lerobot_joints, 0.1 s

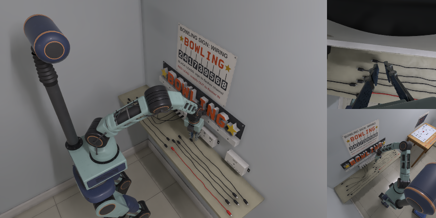R joints 45 46 41 106 -40 33 -5, 550 -96 78, 19 8 -98, 38 -92 0, 22. Torso joints 375. Base. Camera -145 -784 1205, 41 60 -68, 83 -56 1
{"j1.pos": 45.4, "j2.pos": 45.6, "j3.pos": 41.0, "j4.pos": 106.1, "j5.pos": -40.5, "j6.pos": 32.7, "j7.pos": -5.1, "grip.pos": 16, "t1.pos": 375.3, "forward.pos": 0.0, "left.pos": 0.0, "turn_left.pos": 0.0}

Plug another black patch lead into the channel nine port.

{"j1.pos": 52.3, "j2.pos": 49.8, "j3.pos": 48.9, "j4.pos": 105.0, "j5.pos": -41.5, "j6.pos": 35.7, "j7.pos": -23.8, "grip.pos": 16, "t1.pos": 375.2, "forward.pos": 0.0, "left.pos": 0.0, "turn_left.pos": 0.0}
